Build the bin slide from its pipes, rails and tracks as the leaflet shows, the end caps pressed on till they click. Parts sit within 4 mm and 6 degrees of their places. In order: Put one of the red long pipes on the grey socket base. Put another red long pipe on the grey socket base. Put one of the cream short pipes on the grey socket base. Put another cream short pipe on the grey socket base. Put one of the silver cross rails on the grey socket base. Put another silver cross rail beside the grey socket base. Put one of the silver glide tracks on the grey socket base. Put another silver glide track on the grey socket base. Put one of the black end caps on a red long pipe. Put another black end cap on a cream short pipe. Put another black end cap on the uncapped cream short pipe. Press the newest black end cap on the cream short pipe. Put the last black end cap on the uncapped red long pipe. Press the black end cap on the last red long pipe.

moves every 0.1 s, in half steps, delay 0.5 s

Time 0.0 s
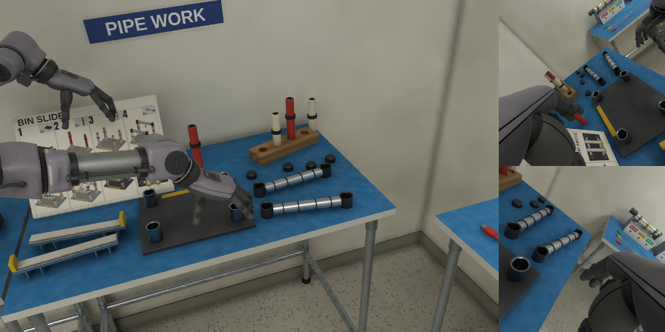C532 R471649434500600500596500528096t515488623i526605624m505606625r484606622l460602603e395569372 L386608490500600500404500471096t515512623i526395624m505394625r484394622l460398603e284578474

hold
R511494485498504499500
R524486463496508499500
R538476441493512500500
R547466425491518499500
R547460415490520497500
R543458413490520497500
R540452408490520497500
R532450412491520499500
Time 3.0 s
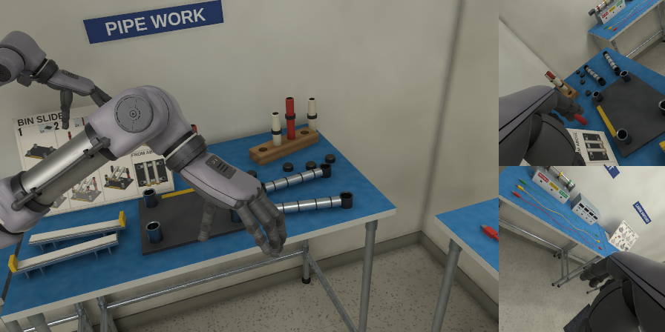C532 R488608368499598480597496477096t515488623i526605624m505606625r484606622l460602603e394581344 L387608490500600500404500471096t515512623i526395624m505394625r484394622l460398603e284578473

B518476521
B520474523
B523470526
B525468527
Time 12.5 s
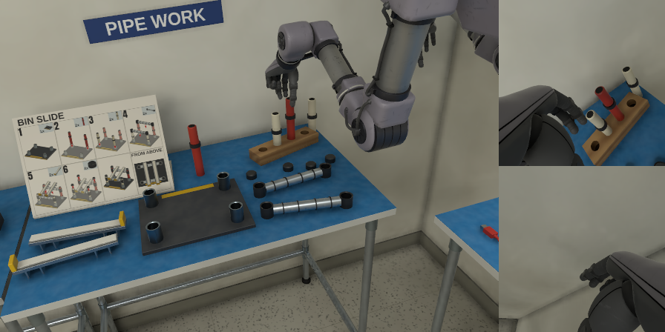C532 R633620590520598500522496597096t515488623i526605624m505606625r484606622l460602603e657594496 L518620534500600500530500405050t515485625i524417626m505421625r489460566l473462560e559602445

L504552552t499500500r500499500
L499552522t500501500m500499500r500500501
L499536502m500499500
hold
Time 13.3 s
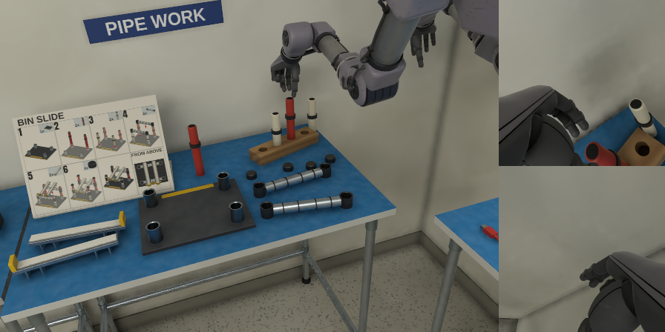C532 R633621590520598500522496598096t515488623i526605624m505606625r484606622l460602603e657594496 L522630565500600500530500405042t515482624i523424626m505424625r489460566l473462559e561591468

L497544500
L498548499m500505500
L498540499t500497500i500503500m500505500
L500524500t500497500i500503500m500505500
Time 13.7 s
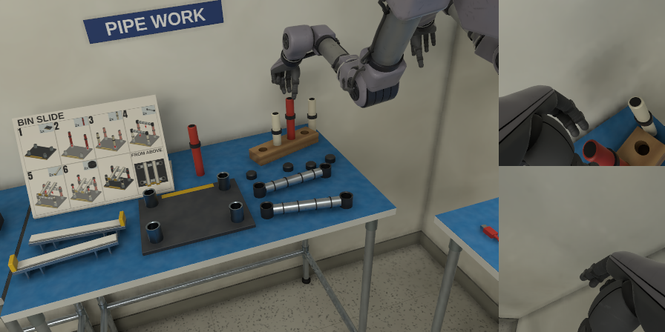C532 R633621590520598500522496598096t515488623i526605624m505606625r484606622l460602603e657594496 L522631564500600500531500405042t515482624i523425626m505424625r489460567l473462559e561591468

Lt500496500i500503500m500505500
Lt500496500i500503500m500505500
L500500500t500496500i500503500m500505500
Lt500501500i500503500m500505500
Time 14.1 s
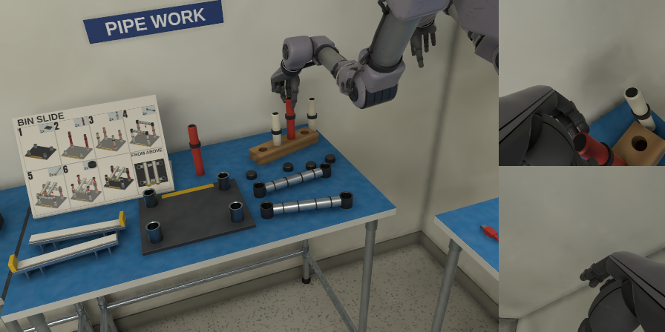C532 R633620590520598500522496598096t515488623i526605624m505606625r484606622l460602603e657594496 L521640564500600500531500405031t515477624i522431625m505430625r489460567l473462559e560591467

Lt500499500i500499500m500501500
Lt501490498i500502499m500503498r500500498l500500499
Lt501481495i500506498m500506497r500500497l500500497
L500496500t502478493i499509498m500510496
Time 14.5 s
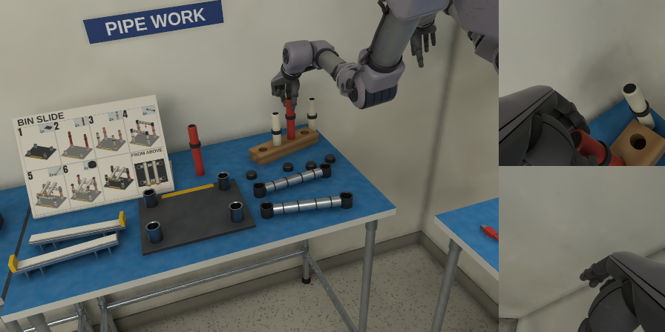C532 R633620590520598500522496598096t515488623i526605624m505606625r484606622l460602603e657594496 L521641565500600500531500405023t515474624i522435625m505436625r489460567l473462559e560591467

L500476500m500510496r500500497
L500454500i499511497m500511495r500500497l500500498
L499436502l500500498
L500426500r500500497l500500498
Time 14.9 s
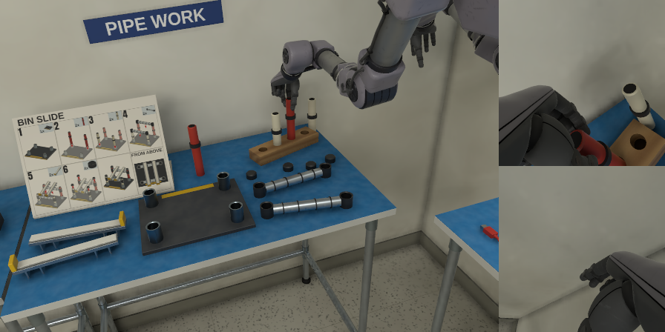C532 R633621590520598500522496598096t515488623i526605624m505606625r484606622l460602603e657594496 L521641565500600500531500405021t515472624i522435625m505436625r489460565l473462558e560591467

L499410502i499510497l500499498
L499396502m500511496r500499497l500499498
L500386500
L499388494498498499500
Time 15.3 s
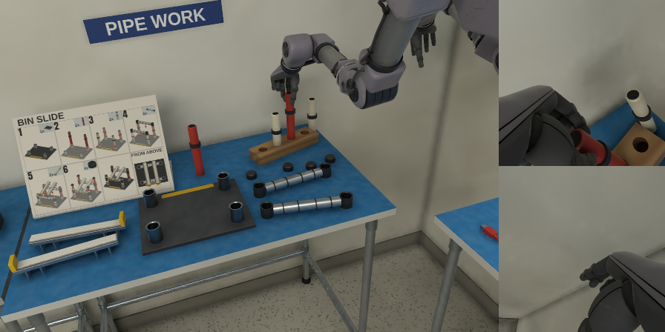C532 R633621590520598500522496598096t515488623i526605624m505606625r484606622l460602603e657594496 L521633564500600500531500405020t515471624i522435625m505436625r489460561l473462555e561591468

L496398475498492499500r500499498l500499498
L492408453500484500500
L489444423500476500500
L485478401498468499500
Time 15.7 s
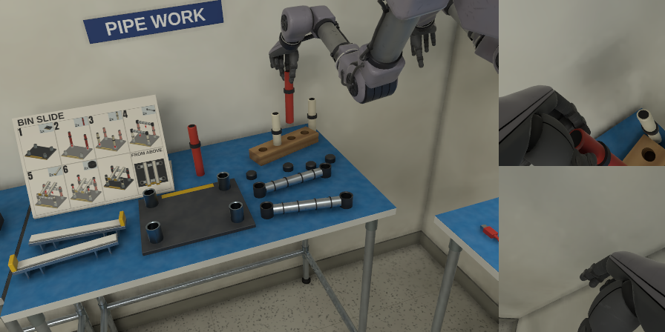C532 R633620590520598500522496598096t515488623i526605624m505606625r484606622l460602603e657594496 L521612564500600501531501405020t515471624i522435625m505437625r488459558l473462553e561588472

L481506390498464499500
L477520392497464500500
L471526393497466500500
L465528395498464499500
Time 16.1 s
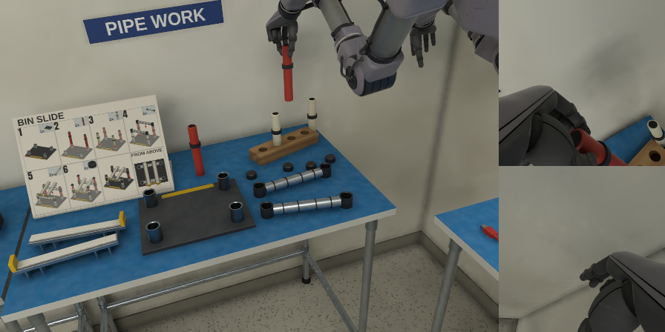C532 R633620590520598500522496598096t515488623i526605624m505606625r484606622l460602603e657594496 L520593555500600501541501409020t515471624i522435625m505437625r488458556l472461551e562588472

L458528398498464499500
L453528402497464500500
L446528404499464502500
L441526408499466502500
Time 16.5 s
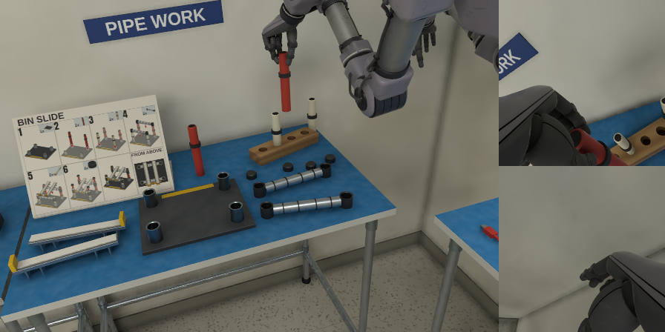C532 R633620590520598499522496598096t515488623i526605624m505606625r484606622l460602603e657594496 L515596531500600501563501422020t515471624i522435625m505437625r488458556l472461551e564597458

L438526408499466502500
L438524411500466500500
L438524411498464499500
L436526407498464499500
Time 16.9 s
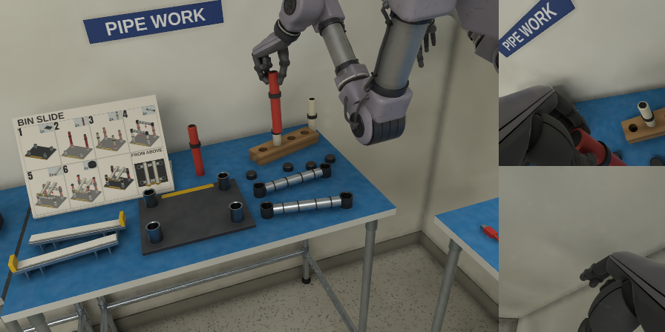C532 R633621590520598499522496598096t515488623i526605624m505606625r484606622l460602603e657594496 L507601513500600500579500439020t515471624i522435625m505437625r488458556l472461551e558602444

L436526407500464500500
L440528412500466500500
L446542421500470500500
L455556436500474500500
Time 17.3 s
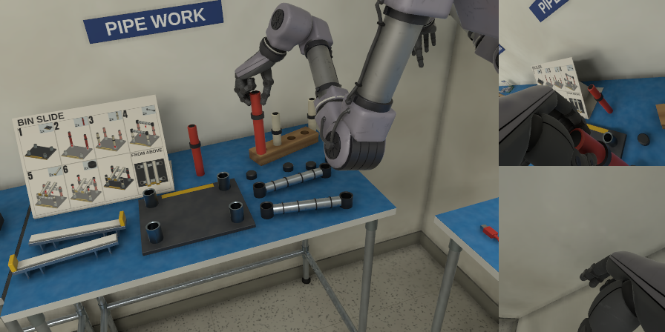C532 R633620590520598499522496598096t515488623i526605624m505606625r484606622l460602603e657594496 L492608491500600500594500465020t515471624i522435625m505437625r488458556l472461551e536601414

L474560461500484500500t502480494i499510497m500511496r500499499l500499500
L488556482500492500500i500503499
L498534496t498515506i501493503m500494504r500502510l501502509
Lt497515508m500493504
